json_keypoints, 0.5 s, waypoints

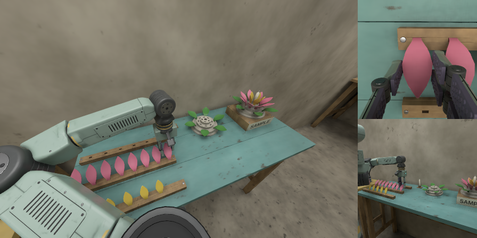R 567 -46 890, 0 0 -100, -12 99 0, 38. Base. Camera 238 -20 1349, 74 -18 -65, -24 -97 0
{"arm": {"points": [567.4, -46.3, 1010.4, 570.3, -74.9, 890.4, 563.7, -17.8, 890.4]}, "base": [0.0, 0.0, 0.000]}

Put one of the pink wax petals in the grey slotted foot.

{"arm": {"points": [567.3, -46.3, 1029.8, 570.1, -74.2, 909.8, 563.6, -18.5, 909.8]}, "base": [-0.3, 0.1, 0.000]}
